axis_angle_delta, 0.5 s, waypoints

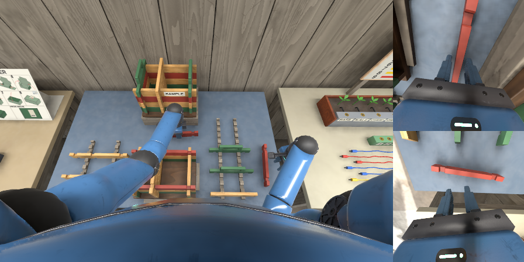R 346 -385 120, 0 0 -100, 98 22 0, 29. L 555 99 31, 0 0 -100, 100 6 0, 33. Base. Head 0 62. Camera 95 0 927, 47 0 -88, 0 -100 0

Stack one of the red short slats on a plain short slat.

right position: 0.0 0.0 0.0
left position: 0.0 0.0 0.0; rotation: -0.10 1.00 -0.02 0.4; gripper: 0.2
base: 0.0 0.0 0.0
head: -0.3 0.0
